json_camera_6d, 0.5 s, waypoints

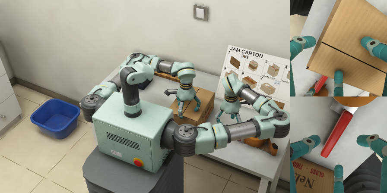R 407 124 1760, 11 76 64, -45 61 -65, 69, tips 0 -43 147, 37 21 147, -37 22 147. L 201 65 1811, 7 76 65, -51 -53 67, 83, tips 0 49 146, 44 -25 147, -42 -24 146. Base. Camera 1380, -7 -75 -65
{"right": {"position": [0.407, 0.124, 1.760], "rotation": [0.888, 0.209, -0.410, -0.445, 0.612, -0.653], "gripper": 0.069, "thumb": [0.000, -0.043, 0.147], "index": [0.037, 0.021, 0.147], "middle": [-0.037, 0.022, 0.147]}, "left": {"position": [0.201, 0.065, 1.811], "rotation": [-0.855, 0.379, -0.354, -0.515, -0.533, 0.672], "gripper": 0.083, "thumb": [0.000, 0.049, 0.146], "index": [0.044, -0.025, 0.147], "middle": [-0.042, -0.024, 0.146]}, "base": [0.000, 0.000, 0.000]}

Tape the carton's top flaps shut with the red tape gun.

{"right": {"position": [0.414, 0.191, 1.818], "rotation": [0.883, 0.208, -0.420, -0.453, 0.608, -0.652], "gripper": 0.070, "thumb": [0.000, -0.043, 0.147], "index": [0.038, 0.021, 0.147], "middle": [-0.037, 0.022, 0.147]}, "left": {"position": [0.201, 0.068, 1.815], "rotation": [-0.853, 0.374, -0.364, -0.519, -0.529, 0.671], "gripper": 0.087, "thumb": [0.000, 0.051, 0.147], "index": [0.044, -0.025, 0.147], "middle": [-0.044, -0.026, 0.147]}, "base": [0.000, 0.000, 0.000]}
